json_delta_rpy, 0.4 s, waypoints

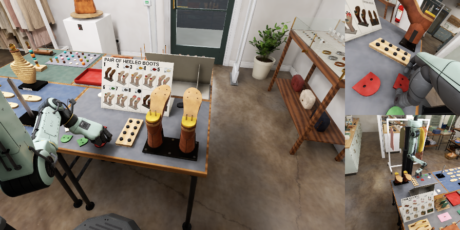R 391 65 19, 18 2 -98, 9 -100 0, 35, tips 21 19 135, 20 93 137, 8 52 89, -13 49 80. Base. Camera -103 -450 714, 73 21 -65, 29 -96 1

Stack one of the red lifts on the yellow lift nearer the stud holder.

{"arm": {"position": {"x": 0.1, "y": 0.0, "z": -17.2}, "rotation": {"roll": 0.1, "pitch": 0.0, "yaw": 0.0}, "grip": 0.31, "thumb": {"thumb_x": 0.0, "thumb_y": 0.0, "thumb_z": -0.1}, "index": {"index_x": -0.3, "index_y": 0.2, "index_z": 0.8}, "middle": {"middle_x": 0.0, "middle_y": 0.9, "middle_z": -1.0}, "ring": {"ring_x": 0.0, "ring_y": -0.1, "ring_z": -1.2}}, "base": {"forward": -0.6, "left": 0.0, "turn_left": 0.0}}
